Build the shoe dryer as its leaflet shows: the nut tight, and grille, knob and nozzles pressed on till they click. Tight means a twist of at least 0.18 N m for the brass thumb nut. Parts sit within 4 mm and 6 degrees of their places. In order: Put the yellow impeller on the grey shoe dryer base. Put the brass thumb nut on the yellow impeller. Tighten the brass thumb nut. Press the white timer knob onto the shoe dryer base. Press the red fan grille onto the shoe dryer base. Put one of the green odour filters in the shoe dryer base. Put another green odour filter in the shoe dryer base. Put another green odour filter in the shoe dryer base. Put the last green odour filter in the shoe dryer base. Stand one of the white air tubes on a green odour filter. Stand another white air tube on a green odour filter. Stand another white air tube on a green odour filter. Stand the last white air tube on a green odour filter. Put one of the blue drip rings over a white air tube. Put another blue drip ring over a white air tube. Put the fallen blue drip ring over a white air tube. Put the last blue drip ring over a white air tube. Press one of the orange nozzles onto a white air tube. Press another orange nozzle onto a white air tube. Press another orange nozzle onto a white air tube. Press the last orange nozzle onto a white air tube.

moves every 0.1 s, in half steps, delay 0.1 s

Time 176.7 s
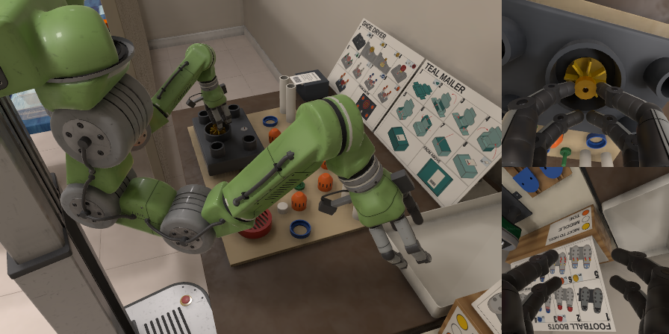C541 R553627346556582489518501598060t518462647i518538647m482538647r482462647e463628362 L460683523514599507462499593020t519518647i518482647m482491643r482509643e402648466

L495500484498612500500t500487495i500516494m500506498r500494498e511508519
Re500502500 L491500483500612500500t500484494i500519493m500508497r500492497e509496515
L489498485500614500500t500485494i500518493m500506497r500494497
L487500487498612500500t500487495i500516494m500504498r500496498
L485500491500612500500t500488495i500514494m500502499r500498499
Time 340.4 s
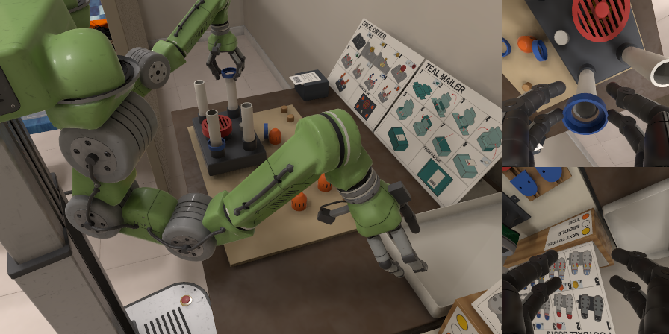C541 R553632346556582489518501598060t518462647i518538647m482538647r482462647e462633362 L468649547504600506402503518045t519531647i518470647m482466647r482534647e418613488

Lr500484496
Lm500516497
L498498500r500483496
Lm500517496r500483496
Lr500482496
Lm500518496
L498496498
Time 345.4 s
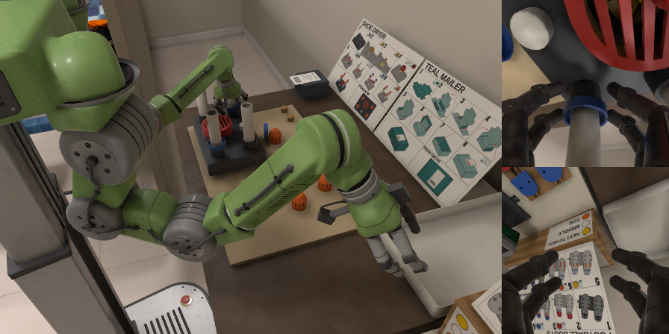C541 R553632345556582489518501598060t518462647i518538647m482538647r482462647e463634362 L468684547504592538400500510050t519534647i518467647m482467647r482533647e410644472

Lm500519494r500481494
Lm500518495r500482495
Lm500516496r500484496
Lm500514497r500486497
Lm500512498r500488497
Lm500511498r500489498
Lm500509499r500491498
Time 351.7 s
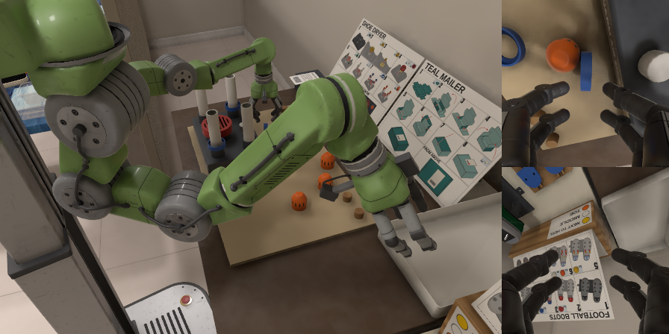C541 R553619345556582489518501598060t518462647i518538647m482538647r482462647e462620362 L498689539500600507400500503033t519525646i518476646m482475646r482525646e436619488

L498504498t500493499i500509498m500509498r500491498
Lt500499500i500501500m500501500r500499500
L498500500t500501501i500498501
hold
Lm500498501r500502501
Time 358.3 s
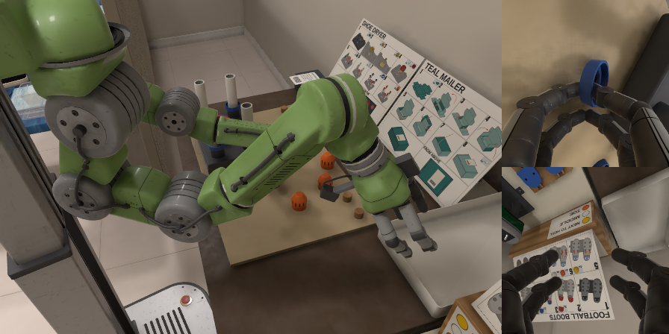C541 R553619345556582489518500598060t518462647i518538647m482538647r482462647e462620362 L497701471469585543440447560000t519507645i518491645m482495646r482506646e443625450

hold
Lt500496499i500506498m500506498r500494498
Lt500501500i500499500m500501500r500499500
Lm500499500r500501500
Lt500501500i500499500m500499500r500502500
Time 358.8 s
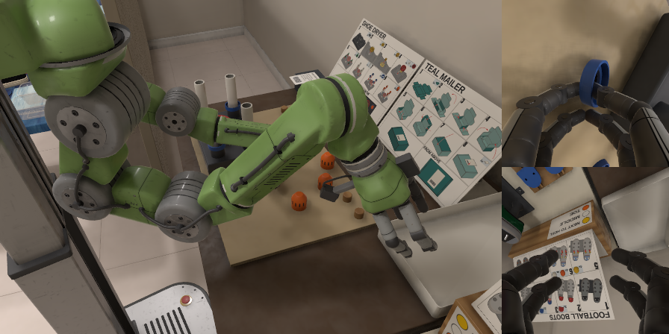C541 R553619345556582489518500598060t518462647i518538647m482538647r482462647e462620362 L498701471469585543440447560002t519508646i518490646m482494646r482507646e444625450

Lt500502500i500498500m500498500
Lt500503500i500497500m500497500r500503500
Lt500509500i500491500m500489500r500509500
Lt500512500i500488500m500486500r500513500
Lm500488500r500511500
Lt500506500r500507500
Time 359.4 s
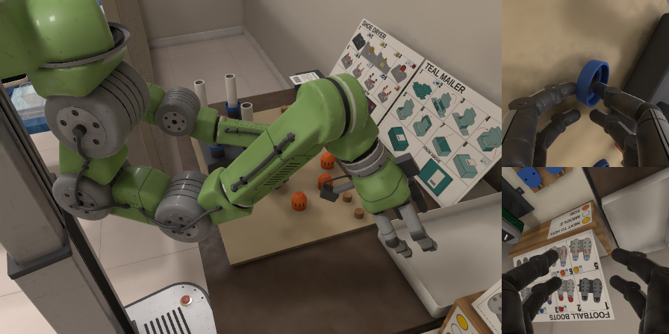C541 R553619345556582489518500598060t518462647i518538647m482538647r482462647e462620362 L498701471469585543440447560019t519517646i518481646m482484646r482515646e444625450

hold
Li500501500
L500498498
L507498492
L511498489
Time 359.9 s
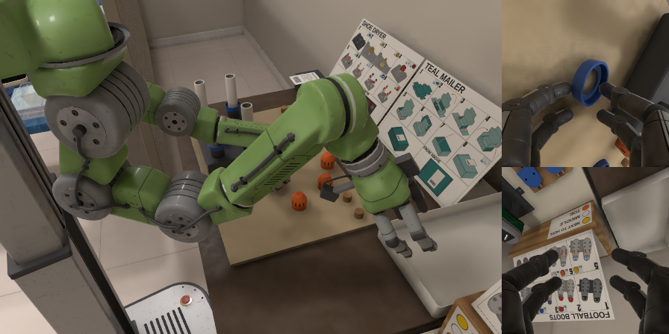C541 R553619345556582489518501598060t518462647i518538647m482538647r482462647e462620362 L498701471469585543440447560030t519523646i518477646m482478646r482522646e444625450

L513498487
L511498489
L509494491
L506492494
L500496498
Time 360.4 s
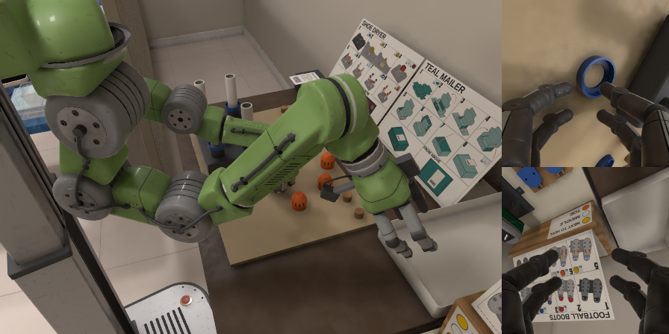C541 R553619345556582489518501598060t518462647i518538647m482538647r482462647e462620362 L502700468469584543440447560029t519523646i518477646m482477646r482522646e448622448

hold
hold
L498480500t500507500i500493500m500493500r500507500
L498460500498498498500t500512500i500487500m500487500r500513500
L494444502487486487500t500516500i500483500m500483500r500517500
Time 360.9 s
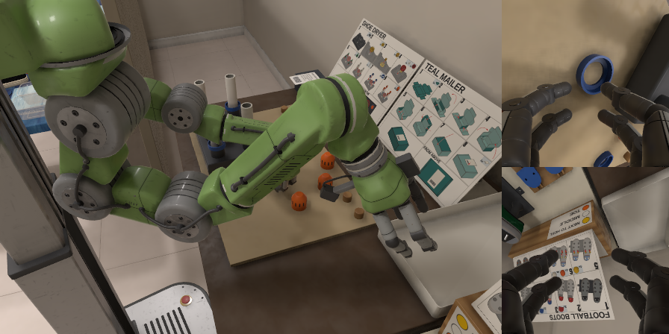C541 R553619345556582489518501598060t518462647i518538647m482538647r482462647e462620362 L502697467469585543440447560037t519527646i518474646m482474646r482526646e448621448

L486440505475472476500t500516500i500483500m500483500r500517500
L468466504470464468500
Re502498500 L452500501468462462500m500494500e396536529
L448522501472462462500
L452528499478466466500
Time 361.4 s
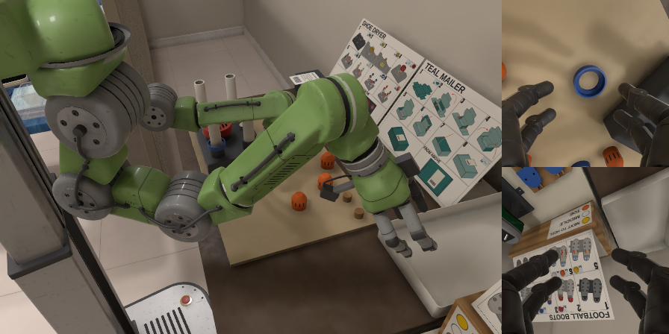C541 R553619345556582489518500598060t518462647i518538647m482538647r482462647e462619362 L495690466487598515415482549074t519545646i518455646m482456647r482544646e429624454

L468528498486476475500
L482524499493486486500
L492514499496494494500
hold
hold
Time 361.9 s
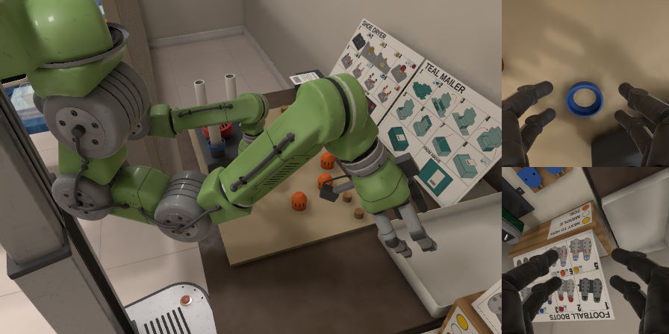C541 R553619345556582489518500598060t518462647i518538647m482538647r482462647e462619362 L490696466502600504406501535074t519545646i518455646m482455647r482545646e412631456

hold
L498520502t500496500i500503500m500503500r500497500
L498538502t500491500i500509500m500508500r500491500
L498540500t500488500i500513500m500512500r500488500
L498532500t500499500i500502500m500502500r500498500
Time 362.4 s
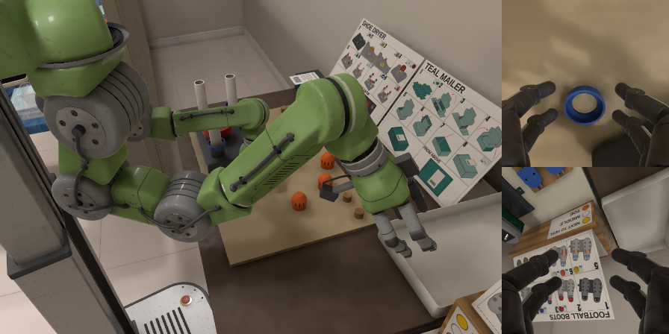C541 R553619345556582489518500598060t518462647i518538647m482538647r482462647e462619362 L490701466502600504406500535063t519539646i518460646m482460647r482540646e412632456

L498518500t500495500i500507500m500507499r500493500
Lt500491499i500513498m500513498r500487498
Lt500486498i500518497m500518497r500481497
hold
Lt500504501i500494502m500504500r500497500
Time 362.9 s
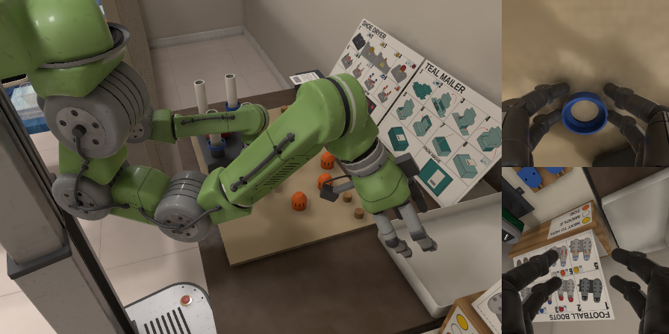C541 R553619345556582489518500598060t518462647i518538647m482538647r482462647e462619362 L490705466502600504406500535032t519525645i518477644m482466646r482534646e412633456

Lr500497500
Lm500505500r500496500
Lm500507500r500495500
L500496500i500496501r500494500
L500478502500498500500i500496501m500508500
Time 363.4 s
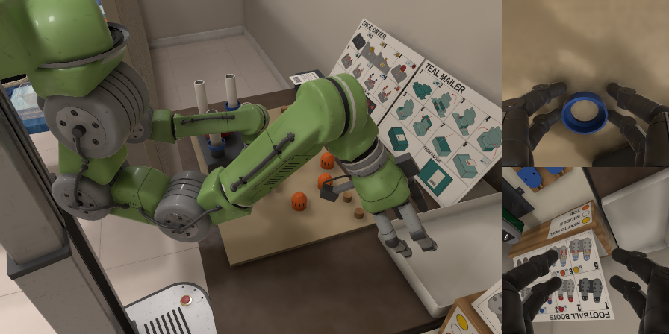C541 R553619345556582489518501598060t518462647i518538647m482538647r482462647e462619362 L490704466502600504406500535044t519531646i518471646m482465647r482534647e412633456

L504454506500494500500i500498500m500509499r500492499
L509424517500486500500i500500499
R496498500 L516400527500478500500m500509498r500491498
L520392533500472502500i500501500m500510498r500490498
L522390535500468502500r500489498
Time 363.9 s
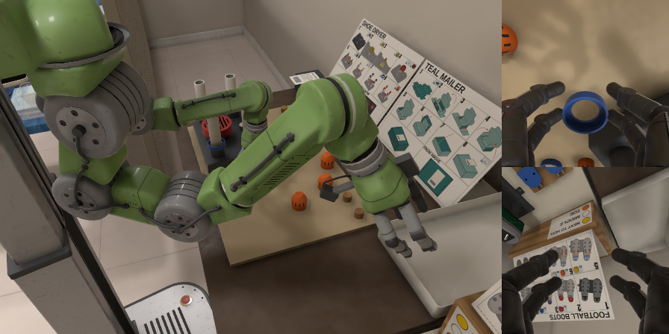C541 R553619345556582489518500598060t518462647i518538647m482538647r482462647e462619362 L493686470502600505403501523046t519531646i518469646m482466647r482535647e414628457

L522392535500464502500m500511497
L520392537500462502500r500488498e541444515
L515394539500462500500m500512497e539452517
Re498500500 L509398543500462500500r500487497e533452520
Re500504500 L490406555500464502500m500513498r500486497e523456524
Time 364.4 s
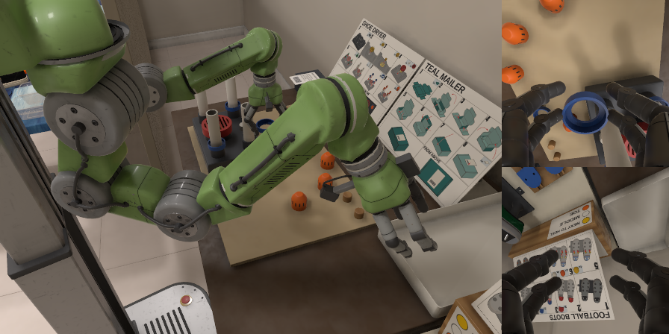C541 R553619345556582489518500598060t518462647i518538647m482538647r482462647e462619362 L499657480500600505401500489046t519531646i518469646m482466647r482535647e424613461

L472420564500466502500
L448460567500470500500r500485497e479490521
L432498562500474500500m500515497r500485497
L445524542500484502500r500484497
L471530520502492502500m500516497
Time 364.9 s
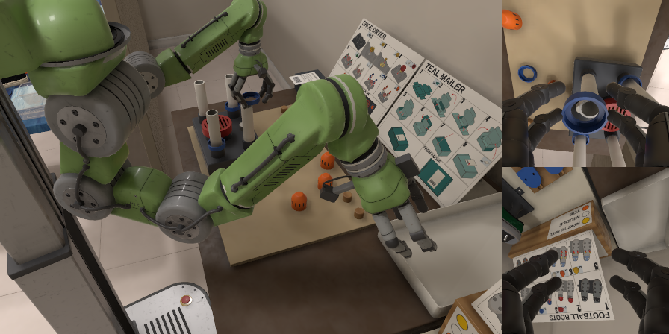C541 R553619345556582489518500598060t518462647i518538647m482538647r482462647e462620362 L487645497499600504408500461046t519531646i518469646m482466647r482534647e422607466

L489524507502496502500r500483497
L498508500m500517497
Lr500482496
Lm500518496
Lm500519496
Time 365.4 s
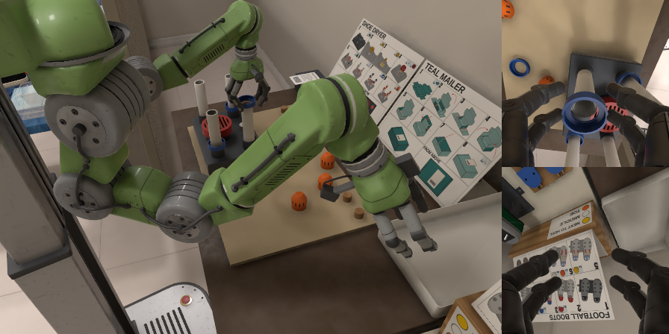C541 R553619345556582489518501598060t518462647i518538647m482538647r482462647e462620362 L486649498498600504409500459046t519531646i518469646m482466647r482534647e419610466

L496500500502500500500r500481496
L500504494512500505500m500520496
L505506490521500509500r500480495
L505508492519500509500m500521495
L500510496r500479495
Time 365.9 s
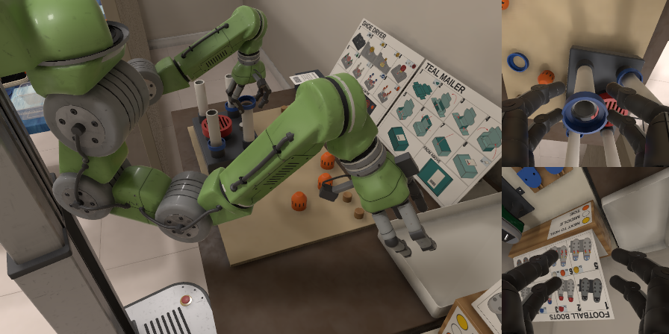C541 R553619345556582489518501598060t518462647i518538647m482538647r482462647e462620362 L486650497493599515409500459046t519531646i518469646m482466647r482534647e420611465

L496508502502500500500m500522495
L494506506r500478495
L496506504
L498510502m500523494
L498508500r500477494
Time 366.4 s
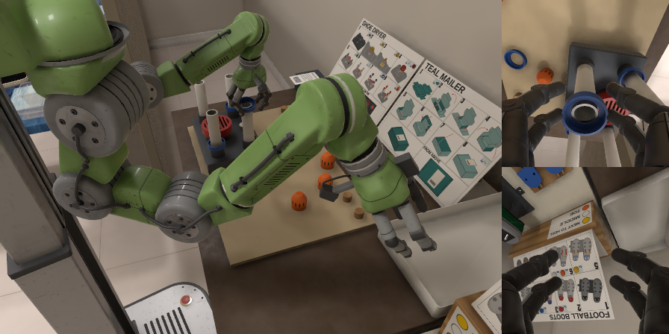C541 R553619345556582489518501598060t518462647i518538647m482538647r482462647e462620362 L486653497492598517409500459046t519531646i518469646m482466647r482534647e421613464

Lm500524494
Lr500476494
Lm500525494
L496502500502500500500r500475494
L498518500508500503500m500526493
L498540500514500505500r500474493
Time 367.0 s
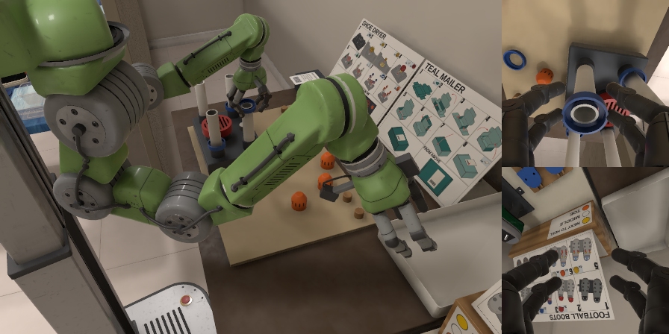C541 R553619345556582489518501598060t518462647i518538647m482538647r482462647e462620362 L486654497492598517409500459046t519531646i518469646m482466647r482534647e421614464

L498558498518500507500
L498566498518500507500m500527493r500473493
L498572500518500507500
L496574500514500505500
L496568502508500501500m500528492r500472492
